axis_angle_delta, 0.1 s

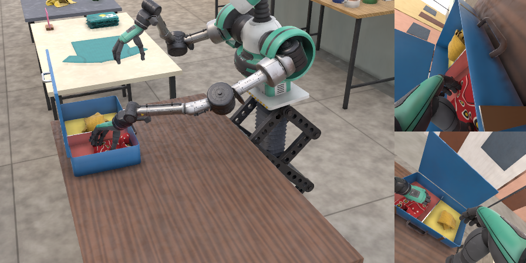R 528 -196 297, 0 -1 -100, 100 -5 0, 84, tips 15 -3 124, 21 96 125, 4 96 125, -12 97 121, -28 97 106. L 707 -11 22, 41 9 -91, -32 95 -5, 76, tips 15 -1 124, 21 -92 125, 4 -93 125, -13 -93 122, -28 -93 108. Base. Camera 930 1539 960, -32 -81 -50, -93 38 -2

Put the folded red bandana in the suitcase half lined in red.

right position: 0.0 0.0 0.0; gripper: 8.4; thumb: 0.0 0.0 0.0; middle: 0.0 0.0 0.0; little: 0.0 0.0 0.0
left position: 0.0 -0.1 -0.3; thumb: 0.0 0.0 0.0; index: 0.0 0.0 0.0; ring: 0.0 0.0 0.0; little: 0.0 -0.1 -0.1
base: 0.0 0.0 0.0
